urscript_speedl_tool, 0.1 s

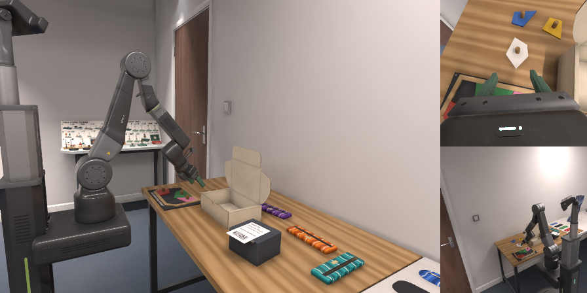R -103 375 1206, 47 76 45, 71 -3 -70, 71. Base. Camera 1250, 0 16 99, 100 -2 0

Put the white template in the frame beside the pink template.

speedl(in_tool([0.097, -0.036, 0.073, -0.72, 0.07, 0.76]), a=5)
rq_move(91)
set_base([0.000, 0.000, 0.00])
